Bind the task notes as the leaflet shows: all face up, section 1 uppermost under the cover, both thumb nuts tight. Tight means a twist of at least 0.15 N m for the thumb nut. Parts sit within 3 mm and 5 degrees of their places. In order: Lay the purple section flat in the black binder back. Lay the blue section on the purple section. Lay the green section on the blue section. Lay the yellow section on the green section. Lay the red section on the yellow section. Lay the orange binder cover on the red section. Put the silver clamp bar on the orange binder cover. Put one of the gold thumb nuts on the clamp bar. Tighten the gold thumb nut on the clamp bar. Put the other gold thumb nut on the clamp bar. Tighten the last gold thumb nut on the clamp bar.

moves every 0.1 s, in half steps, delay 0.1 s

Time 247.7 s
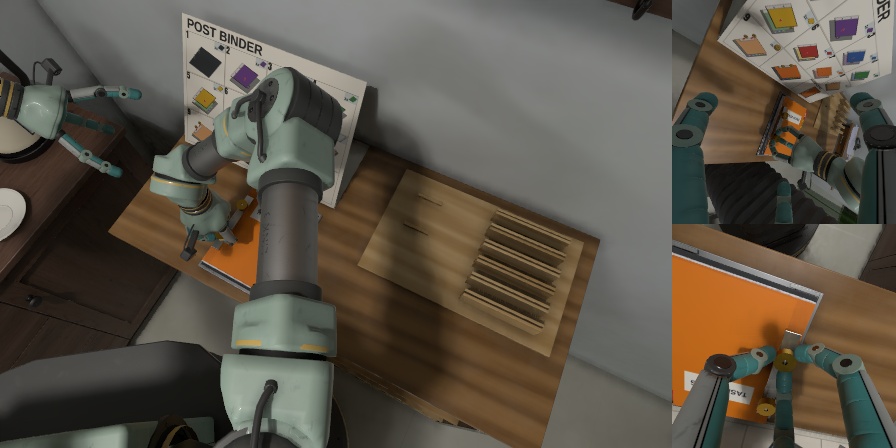C567 R433703331501600499424501565021t500482647i517510646m484509646e486598322 L394657364570571512557435550142t500582647i571459647m429459647e328617290

Ri496497498
R502496498500508500500t500504498i495497497m504498498
R502496498500546500500i494496497m505497498
R502496498502588500500
R502496498502624500500t500505498m505496497
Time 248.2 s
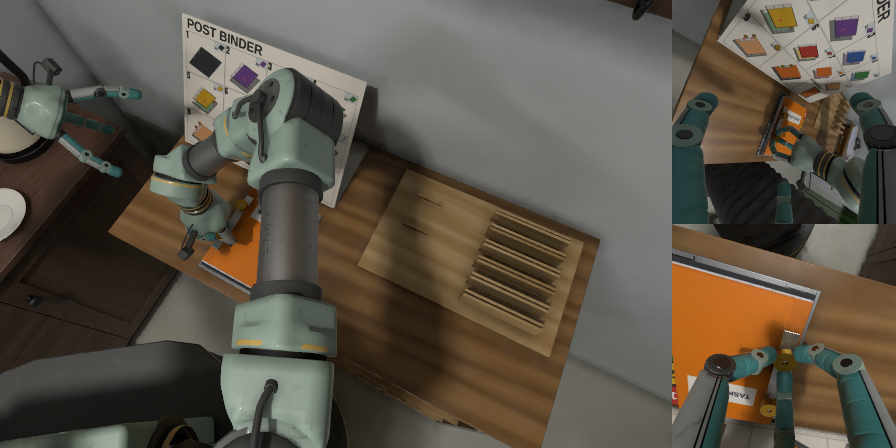C567 R434703331501600499428501569020t500483646i517510646m485509646e486598322 L394657364570571512557435550142t500582647i571459647m429459647e328617290

R502496496502640500500i493497497
R502496498502648500500i492497497m505495497
R502496498502650498500t500507497i490496496m506495497
R500496498502650498500t500508496i489496495m507494496
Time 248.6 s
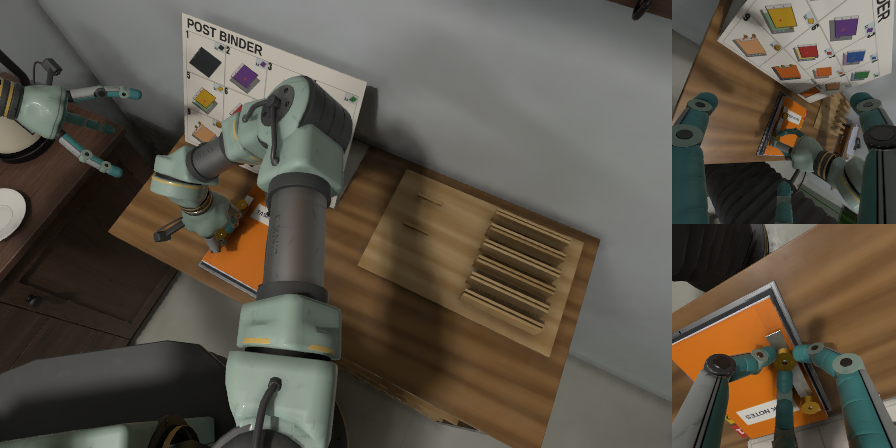C567 R434703331501600499499501600020t500482646i517509646m486509645e489601322 L394657364570571512557435550142t500582647i571459647m429459647e328617290

R502496498502650498500
R502496498502650500500
R502496498502650500500
R502496498502650500500t500509496i490495495m508494495
